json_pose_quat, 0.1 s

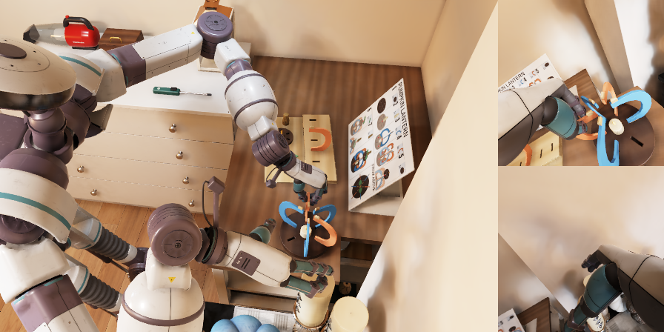R 635 -257 525, 53 53 -66, 69 -72 -2, 119, tips 21 -14 152, 30 130 154, 6 130 155. L 716 118 141, 5 0 -100, -100 3 -5, 1, tips 21 -46 154, 34 -67 155, 9 -68 155. Base. Camera 574 -627 1253, -4 62 -79, 100 3 -3
{"right": {"position": [0.635, -0.257, 0.525], "rotation": [0.163, -0.847, -0.336, -0.378], "gripper": 0.119, "thumb": [0.021, -0.014, 0.152], "index": [0.030, 0.130, 0.154], "middle": [0.006, 0.130, 0.155]}, "left": {"position": [0.716, 0.118, 0.141], "rotation": [0.018, -0.698, 0.716, -0.017], "gripper": 0.001, "thumb": [0.021, -0.046, 0.154], "index": [0.034, -0.067, 0.155], "middle": [0.009, -0.068, 0.155]}, "base": [0.000, 0.000, 0.000]}

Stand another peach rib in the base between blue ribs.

{"left": {"rotation": [0.016, -0.698, 0.716, -0.012], "gripper": 0.000, "thumb": [0.022, -0.053, 0.152], "index": [0.033, -0.063, 0.154], "middle": [0.009, -0.065, 0.153]}}
